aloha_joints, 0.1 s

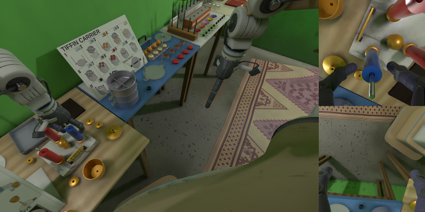R joints 133 62 -129 127 -78 14 30, 301 -387 229, 0 1 -100, -49 87 1, 126, tips 0 -74 146, 0 74 147. L joints 99 2 -125 66 -61 21 37, 465 141 120, -1 -1 -100, 50 87 -1, 49, tips 0 33 146, 0 -33 147. Torso joints 514. Base. Camera 86 -37 623, 52 -28 -81, -48 -88 0
[1.730, 0.042, -2.174, 1.152, -1.061, 0.369, 0.638, 0.39, 0.000, 0.033, 0.146, 0.000, -0.033, 0.147, 2.318, 1.082, -2.253, 2.214, -1.359, 0.247, 0.527, 1.00, 0.000, -0.074, 0.146, 0.000, 0.074, 0.147, 0.514, 0.000, 0.000, 0.000]

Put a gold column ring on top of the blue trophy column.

[1.780, 0.058, -2.148, 1.186, -1.098, 0.389, 0.650, 0.39, 0.000, 0.033, 0.146, 0.000, -0.033, 0.147, 2.318, 1.082, -2.253, 2.215, -1.359, 0.247, 0.528, 1.00, 0.000, -0.074, 0.146, 0.000, 0.074, 0.147, 0.514, 0.000, 0.000, 0.000]
